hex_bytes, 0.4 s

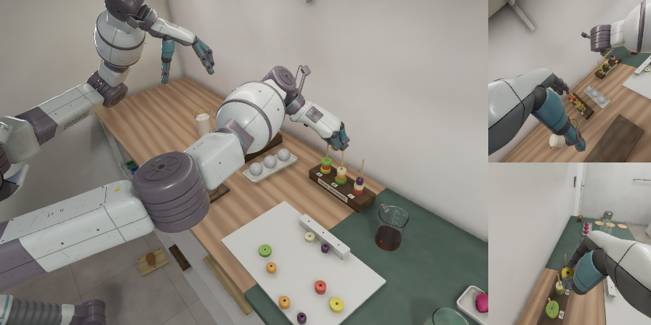R 212 556 793, 39 88 26, 55 0 -84, 13, tips 22 33 153, 23 78 154, 9 56 79. L -214 358 955, 0 100 0, -95 0 -32, 119, tips 21 14 152, 30 -130 154, 6 -130 154. Base. Camera 756, -7 60 80, 99 11 0

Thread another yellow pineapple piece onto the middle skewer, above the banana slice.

8DF8298B27E481B7F2FFF800800800800800800800800800800800800800800800000800800800800800800800800800800800800
